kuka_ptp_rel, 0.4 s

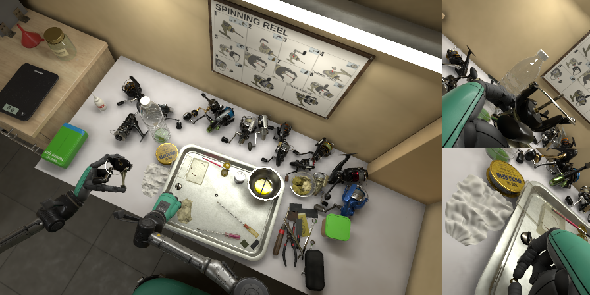R joints 79 -3 -92 81 31 -84 89, 495 156 13, 1 -1 -100, 100 -2 1, 0, tips 17 35 106, 19 55 108, 7 45 64, -10 41 58, -21 41 53. L joints 62 97 -80 121 91 20 73, 521 293 195, 50 -85 -16, -87 -50 -2, 84, tips 15 6 125, 23 -91 126, 6 -97 126, -10 -43 56, -22 -42 51. Torso joints 199. Base. Camera 399 -78 1039, 34 12 -93, 35 -94 0

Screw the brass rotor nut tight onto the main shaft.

R: PTP_REL {A1 1.00, A2 0.23, A3 1.39, A4 1.21, A5 0.85, A6 -1.59, A7 -0.75}
R: GRIP(0.2)
R: SET_index({index_x 0.3, index_y -1.2, index_z -0.2})
L: GRIP(69.3)
